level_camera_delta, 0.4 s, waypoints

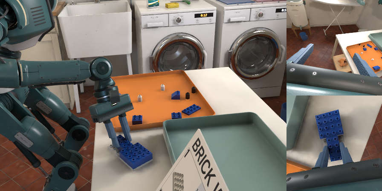R -83 481 666, 25 91 -33, -79 0 -61, 30. L -98 132 1438, 83 50 -26, -32 4 -95, 110. Base. Camera 510, -2 46 89, 100 5 0

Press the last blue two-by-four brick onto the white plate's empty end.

R500500500501500502515 L501500500 B501500500
